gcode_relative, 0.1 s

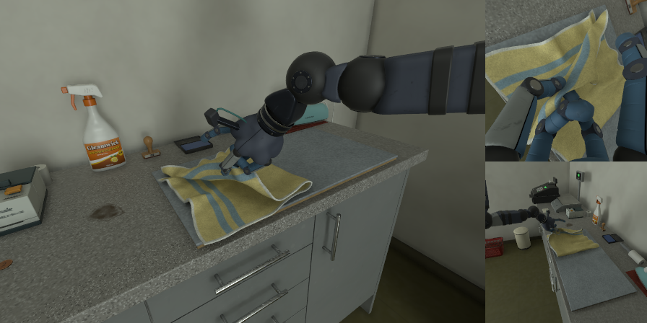R 274 231 1027, 51 43 -75, 64 -76 0, 0, tips 0 -11 148, 86 0 147, 0 4 142, 21 0 94. Base. Camera -193 299 1267, 88 -18 -43, -22 -97 -5

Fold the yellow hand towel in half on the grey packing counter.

G91 G1 X-2.4 Y2.8 Z-6.1 A-0.5 B0.5 C1.0 S0.0
